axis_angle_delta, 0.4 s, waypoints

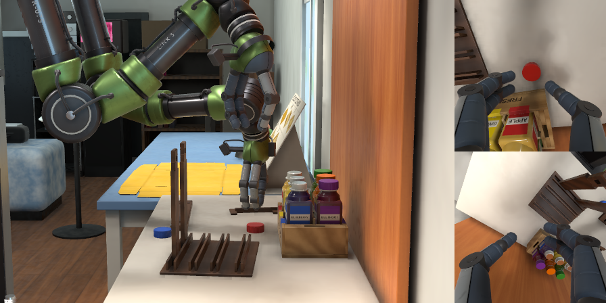R 488 -221 283, 0 0 -100, -64 77 0, 41, tips 0 -30 145, 12 28 147, -12 29 146. L 502 93 70, -2 -7 -100, 32 95 -7, 45, tips 0 32 146, 12 -31 146, -12 -31 147. Base. Camera 475 -1487 425, -2 99 -15, 100 2 0

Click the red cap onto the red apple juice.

right position: -0.1 0.0 0.0; gripper: 4.1; thumb: 0.0 0.0 0.0; index: 0.0 -0.1 0.0; middle: 0.0 0.0 0.0
left position: 0.0 0.0 -1.6; rotation: 0.69 0.17 -0.71 0.7; gripper: 5.2; thumb: 0.0 0.4 0.0; index: 0.0 -0.3 0.0; middle: 0.0 -0.3 0.0
base: 0.0 0.0 0.0
